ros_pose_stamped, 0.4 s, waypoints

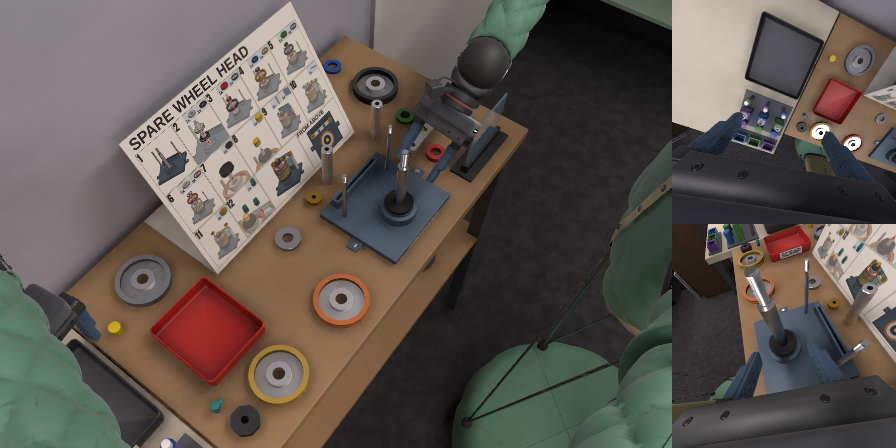R 517 -41 969, 21 70 -68, 96 -28 1, 63. L 708 593 1186, 0 0 -100, 0 -100 0, 110. Camera 298 659 1903, 26 -47 -84, -88 -47 -1
right_pose: {position: {x: 0.5165, y: -0.0410, z: 0.9686}, orientation: {x: -0.732, y: -0.552, z: -0.321, w: 0.238}}
right_gripper: {position: 0.0633}
left_pose: {position: {x: 0.7078, y: 0.5934, z: 1.1858}, orientation: {x: 1.000, y: 0.000, z: -0.001, w: 0.001}}
left_gripper: {position: 0.1100}

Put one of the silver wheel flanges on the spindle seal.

right_pose: {position: {x: 0.5413, y: -0.1016, z: 1.0446}, orientation: {x: -0.763, y: -0.515, z: -0.324, w: 0.218}}
left_pose: {position: {x: 0.7080, y: 0.5941, z: 1.1852}, orientation: {x: 1.000, y: 0.000, z: -0.001, w: 0.000}}
